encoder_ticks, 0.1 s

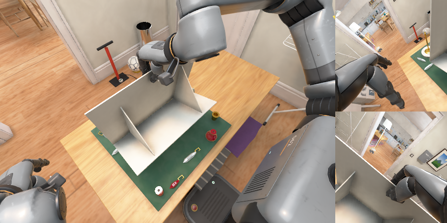R joints 116 52 -73 99 -102 84 -109, 518 43 426, 19 1 -98, 98 5 19, 0, tips 17 38 123, 24 52 125, 6 51 124, -13 50 121. L joints 4 82 25 121 79 -86 29, 501 412 346, 1 0 -100, -100 -1 -1, 96, tips 17 13 122, 29 -106 123, 6 -107 125, -18 -107 121. Torso joints 688. Camera 240 243 762, 39 -37 -84, -72 -70 -3
3366,2643,1222,3175,887,3002,809,0,17,38,123,24,52,125,6,51,124,-13,50,121,2089,2983,2332,3426,2947,1070,2376,96,17,13,122,29,-106,123,6,-107,125,-18,-107,121,688

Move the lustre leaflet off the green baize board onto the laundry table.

3392,2641,1241,3129,914,3026,766,0,21,66,110,23,34,117,6,44,120,-13,47,119,2088,2982,2334,3426,2947,1069,2376,96,17,13,122,29,-106,123,6,-107,125,-18,-107,121,688
